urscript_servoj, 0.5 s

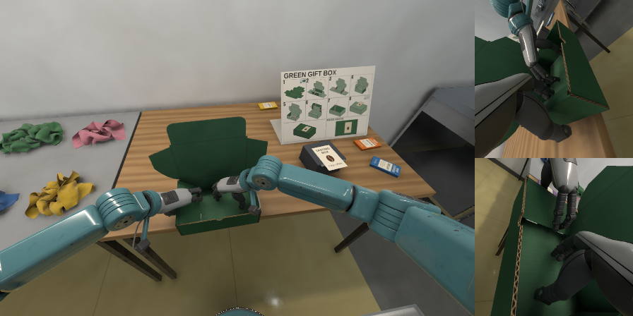R joints 51 28 -68 95 48 -53 2, 471 -32 797, 1 1 -100, 54 84 1, 70, tips 15 3 124, 21 88 126, 4 88 125. L joints 42 44 -62 112 38 -45 -8, 463 113 818, 31 3 -95, -41 91 -10, 74, tips 15 -11 124, 21 -102 125, 4 -99 125. Torso joints 304. Base. Head -8 47. Camera 146 -12 1360, 68 -10 -73, -15 -99 0
servoj([0.8834, 0.4830, -1.1812, 1.6593, 0.8448, -0.9202, 0.0369]) # right
rq_move(70) # right
set_thumb([0.015, 0.003, 0.124]) # right
set_index([0.021, 0.088, 0.126]) # right
set_middle([0.004, 0.088, 0.125]) # right
servoj([0.7270, 0.7710, -1.0875, 1.9550, 0.6701, -0.7863, -0.1376]) # left
rq_move(58) # left
set_thumb([0.015, -0.011, 0.124]) # left
set_index([0.021, -0.102, 0.125]) # left
set_middle([0.004, -0.099, 0.125]) # left
set_torso([0.304])
set_base([0.000, 0.000, 0.0000])
set_head([-0.1477, 0.8205])

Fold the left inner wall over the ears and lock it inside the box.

servoj([0.8746, 0.4806, -1.1903, 1.6402, 0.8406, -0.9110, 0.0260]) # right
rq_move(74) # right
set_thumb([0.015, 0.005, 0.125]) # right
set_middle([0.004, 0.089, 0.125]) # right
servoj([0.7573, 0.7803, -1.1232, 1.9233, 0.7106, -0.7342, -0.2429]) # left
rq_move(69) # left
set_thumb([0.015, -0.016, 0.124]) # left
set_index([0.021, -0.104, 0.125]) # left
set_middle([0.004, -0.098, 0.126]) # left
set_base([0.000, 0.000, 0.0005])
